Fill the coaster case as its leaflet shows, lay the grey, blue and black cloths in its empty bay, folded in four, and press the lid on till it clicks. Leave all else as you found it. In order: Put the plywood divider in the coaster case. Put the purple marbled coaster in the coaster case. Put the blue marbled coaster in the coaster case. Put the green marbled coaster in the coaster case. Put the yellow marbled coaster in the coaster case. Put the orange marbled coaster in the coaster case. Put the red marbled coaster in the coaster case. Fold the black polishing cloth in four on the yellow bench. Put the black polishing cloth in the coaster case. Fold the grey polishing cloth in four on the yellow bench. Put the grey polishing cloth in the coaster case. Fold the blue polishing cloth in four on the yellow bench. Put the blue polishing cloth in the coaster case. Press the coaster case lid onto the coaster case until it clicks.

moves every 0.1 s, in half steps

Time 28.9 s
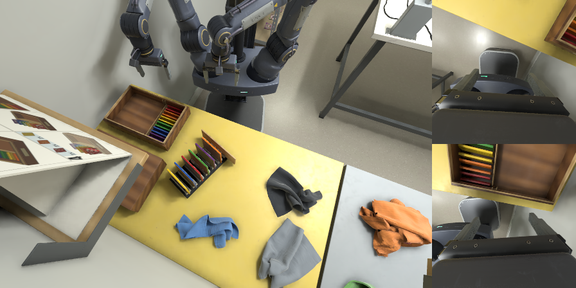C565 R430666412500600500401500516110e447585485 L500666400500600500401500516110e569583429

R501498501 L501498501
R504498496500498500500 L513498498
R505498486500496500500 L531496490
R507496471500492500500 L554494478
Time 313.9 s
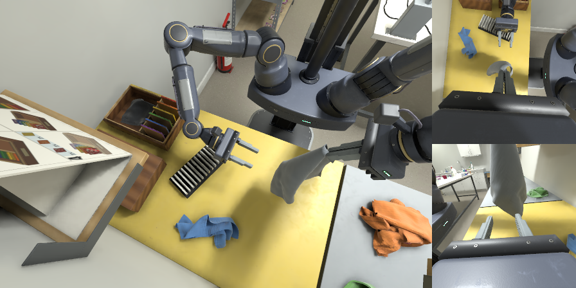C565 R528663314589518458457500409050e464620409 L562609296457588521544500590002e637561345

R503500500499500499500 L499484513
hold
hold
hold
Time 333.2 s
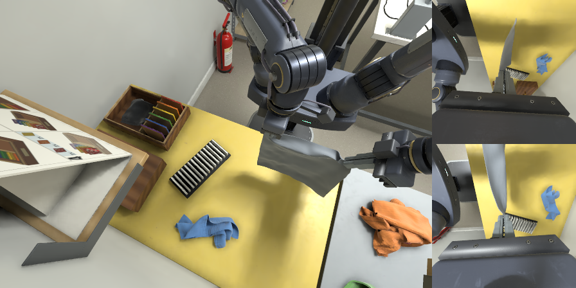C565 R533625318500600500460500408002e511567393 L579625296459589523452500412002e638559352

R509500532 L512500529499498499500
R516500549500502500500 L520500547499496499500
R519500560 L526502558497494497500
R522502565500504500500 L529502561497494497500
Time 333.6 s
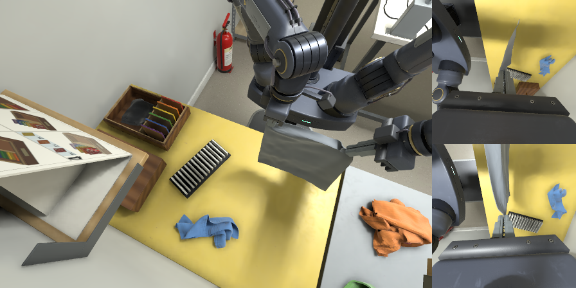C565 R535625327500600500460500408002e511565401 L583625304460589521454500411002e647558358

R522502565 L528502562498496496500
R522504565501502499500 L528502562498496496500
R522506565501502499500 L528504562500496497500
R524508564 L529508561
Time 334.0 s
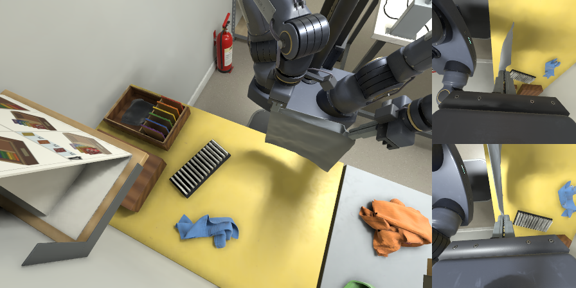C565 R541627342500600500458500409002e513562413 L589626319461590518457500410002e661560365

R527510564 L531512562
R528512562 L531512562499500499500
R528514559 L529514561e569532516
R526524555 L526524555
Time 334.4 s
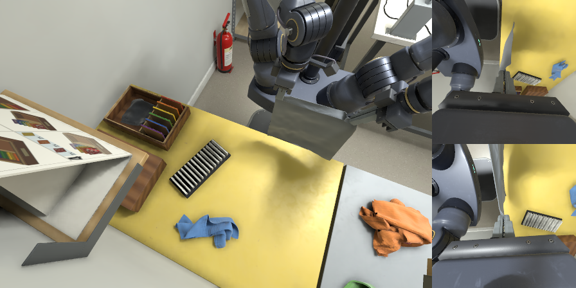C565 R546629352500600500458500409002e516560424 L594629329461590518457499410002e676565369

R521536548 L523536547
R517548539 L518548537
R512554529 L513554528
R507560517 L507560517
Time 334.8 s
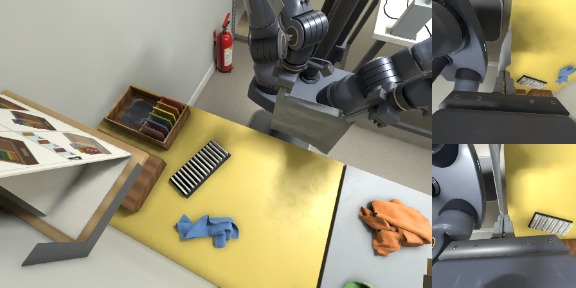C565 R549638360500600500458500409002e518560429 L598638337461591518457499410002e682569372

R500564506 L503564505
R499566501 L501568501
R499562501 L500562500
R499552501 L500552500
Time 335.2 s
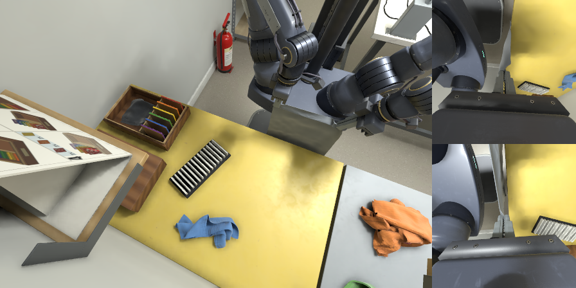C565 R550653361500600500458500409002e516560423 L598653338461590518457500410002e677566370

R499538501 L500538500
R500520500 L501518501
L501506501
hold
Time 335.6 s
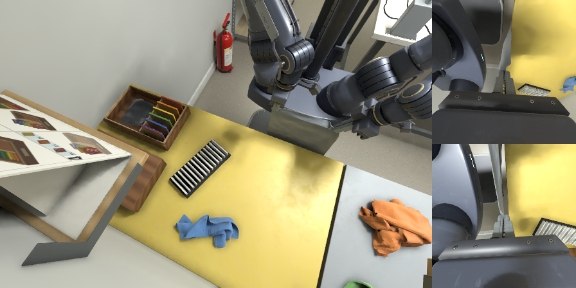C565 R550657361500600500458500409002e515560420 L598657338461590518457500410002e673564369

R500498503
hold
hold
hold
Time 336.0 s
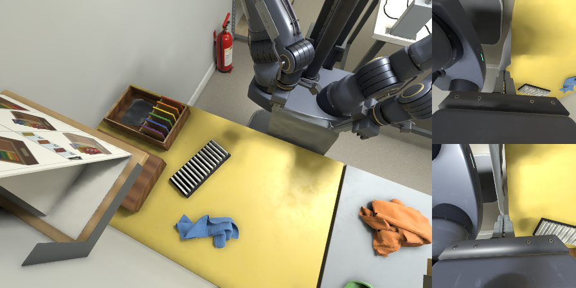C565 R550657361500600500458500409002e515560420 L598657338461590518457500410002e673564369

hold
hold
L499500501
hold
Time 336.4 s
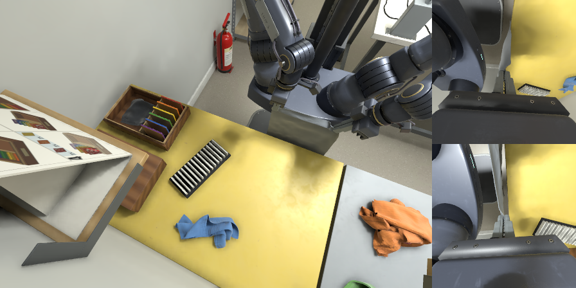C565 R550657361500600500458500409002e515560420 L598657338461590518457500410002e673564369

hold
hold
hold
hold
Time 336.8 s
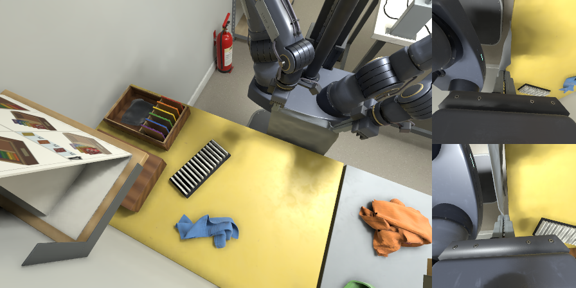C565 R550657361500600500458500409002e515560420 L598657338461591518457500410002e673564369

hold
R499510499 L500508497
R495522493 L498522493
R492538488 L494538489
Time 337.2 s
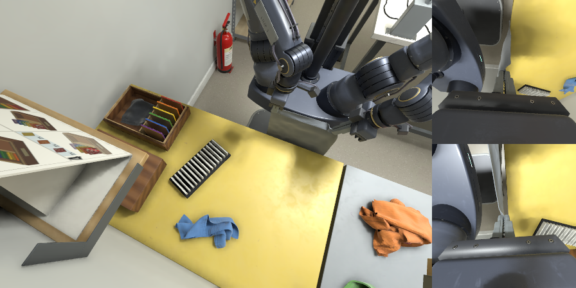C565 R549659360500600500458500409002e514561418 L598659337461590518457500410002e670563368

R490546484 L492546485501498499500
R490550481 L493550481
R489550479499502501500 L491550476
R486546474 L488546471e404488461
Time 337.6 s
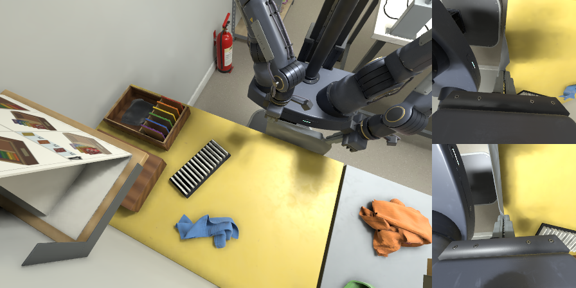C565 R547671355500600500457500410002e512563407 L595671332462591519458501409002e653558361

R484540467 L485542468e410498457
R482538466 L485538465
R482540466 L484540464
R482540466 L484538464
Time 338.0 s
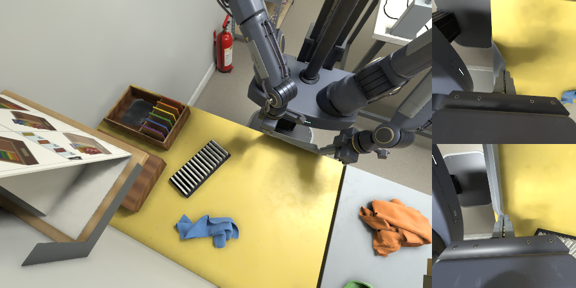C565 R543679348500600500457500410002e509567396 L592679325462591519458501409002e636559351

R482536466 L485538465
R482530460 L482530460
R479522455 L479522455
R477516453 L477516453
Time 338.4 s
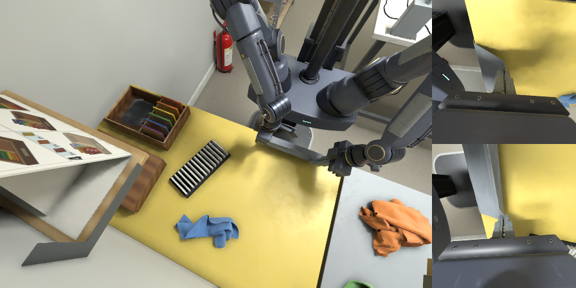C565 R539685339500600500457500410002e508572387 L588685316462591519458501409002e627563342

R474516453 L477516453
R476516455 L477516453
R477516453 L477516453
R477514450 L479516452
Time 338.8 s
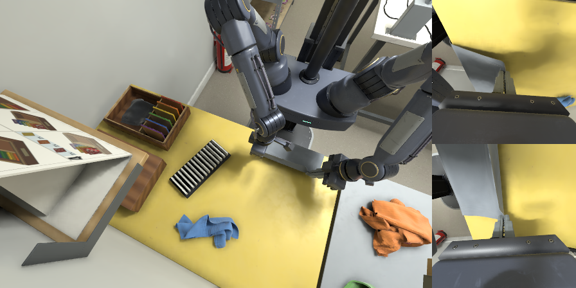C565 R535688330500600500457500410002e506577380 L583689307462591519457501409002e621568334

R476512452 L479512452
R476508452 L479506452
R476504452e484530475 L477504450
R476502452e486530477 L477502450
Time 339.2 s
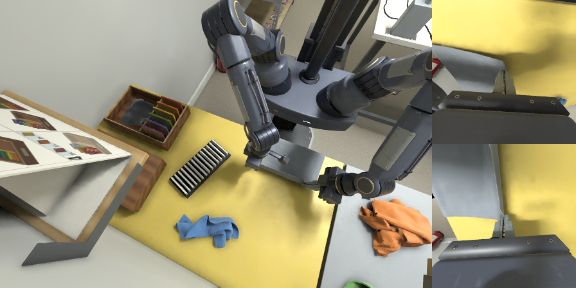C565 R529691318500600500457500410002e503583375 L578691295462591519458501409002e616573329

R474504451e490528475 L476502449
R476504449 L477502450
R477502450500500500500 L477504450
R476502449 L477504450
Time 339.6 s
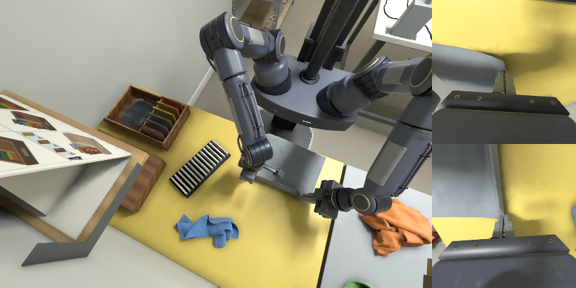C565 R524691308500600500457501410002e502588369 L573692285462591519458501409002e611579324

R476502452 L477502450
R474502451 L477502450
R476502452 L479502452
R479502460 L482502460
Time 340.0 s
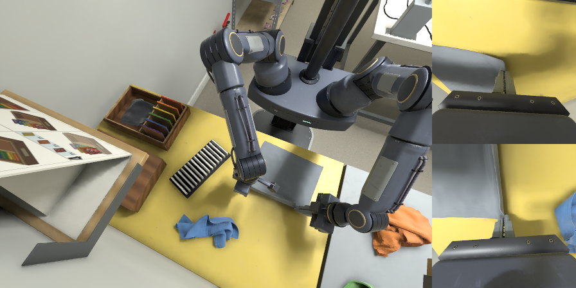C565 R520692298500600500457501410002e502594364 L569692276462591519457501410002e607585320

R487502472 L488500471
R493500486 L493500486
L498498496
hold
hold
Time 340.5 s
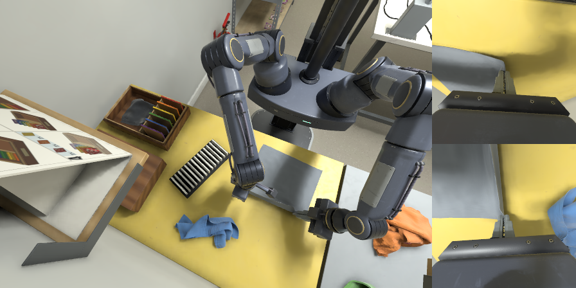C565 R518693294500600500457500410002e502597362 L567693272462591518458500409002e606588318

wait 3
R505492507499500501500 L503492505497500500500
R507484514496502502500 L506484511496502502500
R513472522493502505500 L511474518493502502500e508474521
R516466527492502503500 L514468523492502503500e513466528
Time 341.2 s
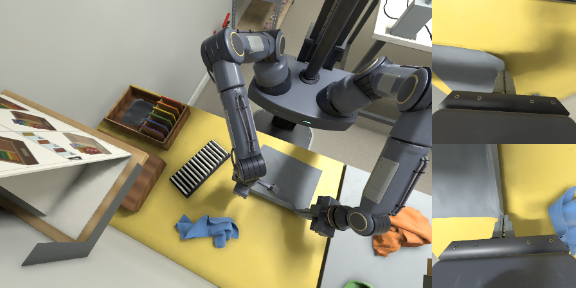C565 R519690297499600498457497410002e503593365 L568690273461591516457498410002e607584320

R519466530490502505500 L516466527490502505500
R518468532490502505500 L516466527490502505500
R519470533490502505500 L516470527489502504500
R521474537490502505500 L519474530489502504500
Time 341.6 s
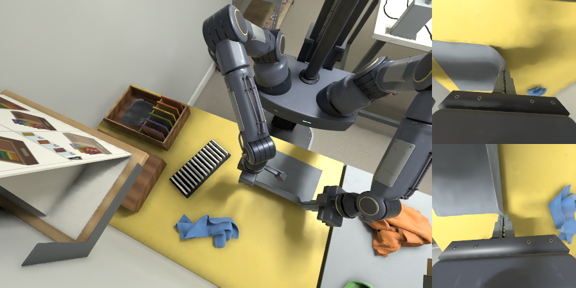C565 R523683303496599491456490411002e504584372 L571684279458590510456490411002e613576327

R522476538490502505500 L519476533490502505500
R521478537490502505500 L519478533490502505500
R521484537490502505500 L519484533489502504500
R522492541488504505500 L521490537488504505500
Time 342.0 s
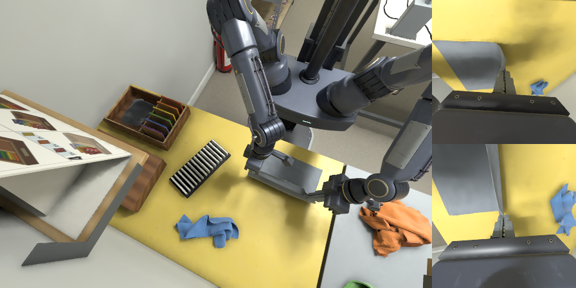C565 R527679310492598484455482413002e507577379 L575680285456589504455482413002e620569333

R524498542488504505500 L521496537488504505500
R522500541488502505500 L522500535488502505500
R522502541488502505500 L522502535488502505500
R522504541488502505500 L521504537488502505500
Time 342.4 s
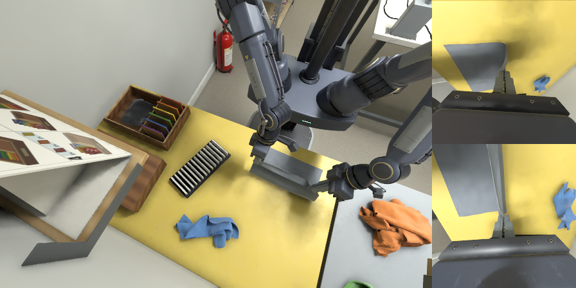C565 R532679318488596475454472416002e512571385 L579680293452588497454472416002e628566337

R524510540490502505500 L521512537488502505500
R521518537490502505500 L519520533489502504500
R519524533490502505500 L517524529490502505500
R519524536489502504500e526494491 L516524530490502505500
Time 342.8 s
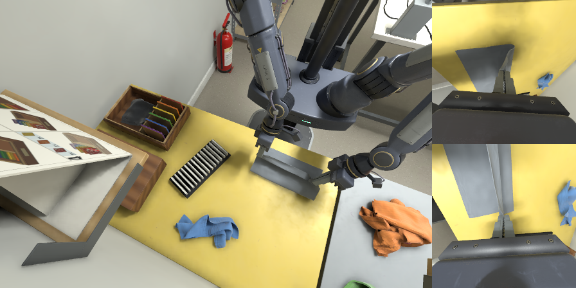C565 R536683326485593468454465419002e518567386 L583683299449586491454464419002e636565336

R521524537489504504500e528496487 L518524532489502504500
R519524536490504505500 L516524530489502504500
R516522527492502503500 L514522523492502503500e556526472
R511520523492502503500 L513520522493502502500e544524475
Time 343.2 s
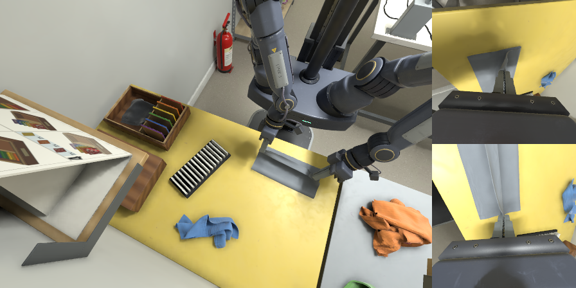C565 R540688332482591462454458422002e523567383 L586688305447583486454457422002e648570331

R508520521493502502500 L510518519493502502500e520518480
R511522523493502505500 L511522523495502503500e485508484
R515526529492502503500 L513526525492502503500e454502486
R513526528492502503500 L511524521490502502500e448502486
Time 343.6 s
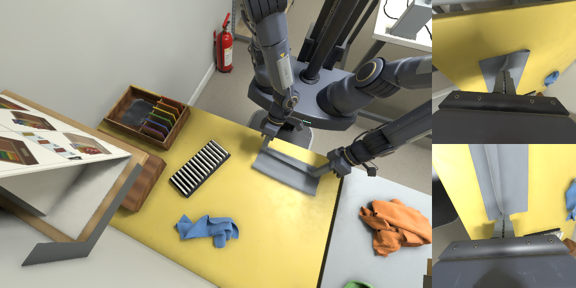C565 R543693337479588457454453425002e526570377 L588693309445582483454453424002e646572328

R511520521493502502500 L509518514492502501500e461506487
R508512512 L508510509
L504502504497500500500
hold
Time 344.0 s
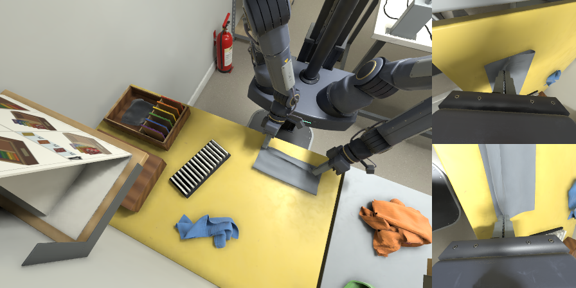C565 R544696340478587455454450427002e527573372 L590696311444581480454450427002e641573326

hold
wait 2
R500498503500500500512 L500498503500500500512
hold
hold
